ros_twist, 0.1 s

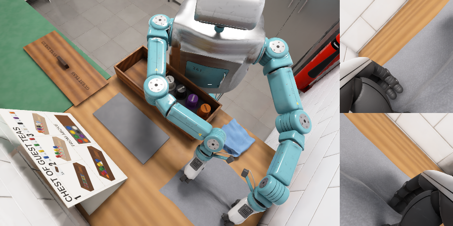R 630 36 15, 0 1 -100, 86 -50 0, 34, tips 15 21 124, 21 71 125, 4 70 125. L 733 210 15, 1 0 -100, -87 50 -1, 34, tips 15 -20 124, 21 -70 125, 4 -69 125. Base. Camera 775 -49 844, -43 -8 -90, -25 97 3

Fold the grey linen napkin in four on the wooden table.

right_twist: {linear: {x: -0.010, y: 0.006, z: 0.000}, angular: {x: 0.00, y: 0.00, z: 0.00}}
right_gripper: {position: 0.027}
right_thumb: {thumb_x: 0.000, thumb_y: 0.010, thumb_z: 0.000}
right_index: {index_x: 0.000, index_y: -0.012, index_z: 0.000}
right_middle: {middle_x: 0.000, middle_y: -0.012, middle_z: 0.000}
left_twist: {linear: {x: -0.005, y: 0.004, z: 0.000}, angular: {x: 0.00, y: 0.00, z: 0.00}}
left_gripper: {position: 0.027}
left_thumb: {thumb_x: -0.006, thumb_y: -0.016, thumb_z: 0.000}
left_index: {index_x: 0.000, index_y: 0.013, index_z: 0.000}
left_middle: {middle_x: 0.000, middle_y: 0.015, middle_z: 0.000}
cmd_vel: {linear: {x: 0.000, y: 0.000}, angular: {z: 0.00}}
